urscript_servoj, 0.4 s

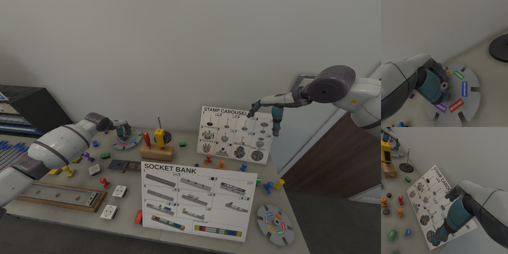R joints 90 76 -63 120 -103 62 -160, 637 -328 1085, -1 0 -100, 91 42 -1, 119, tips 21 -14 152, 30 130 154, 6 130 154. L joints 60 54 -43 84 50 -53 21, 809 449 823, 0 0 -100, -100 2 0, 37, tips 22 -29 153, 33 -87 155, 9 -87 154. Torso joints 488. Base. Head 0 42. Camera 194 0 1460, 74 0 -67, 0 -100 0
servoj([1.5648, 1.3291, -1.1016, 2.0999, -1.8051, 1.0867, -2.7921]) # right
rq_move(0) # right
set_thumb([0.021, -0.014, 0.152]) # right
set_index([0.030, 0.130, 0.154]) # right
set_middle([0.006, 0.130, 0.154]) # right
servoj([1.0476, 0.9358, -0.7434, 1.4655, 0.8666, -0.9284, 0.3725]) # left
rq_move(175) # left
set_thumb([0.022, -0.029, 0.153]) # left
set_index([0.033, -0.087, 0.155]) # left
set_middle([0.009, -0.087, 0.154]) # left
set_torso([0.488])
set_base([0.000, 0.000, 0.0000])
set_head([-0.0005, 0.7341])

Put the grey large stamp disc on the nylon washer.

set_thumb([0.021, -0.013, 0.152]) # right
servoj([1.0466, 0.9372, -0.7424, 1.4678, 0.8666, -0.9290, 0.3737]) # left
rq_move(197) # left
set_thumb([0.022, -0.034, 0.153]) # left
set_index([0.033, -0.081, 0.155]) # left
set_middle([0.009, -0.082, 0.154]) # left
set_base([0.000, 0.000, -0.0003])
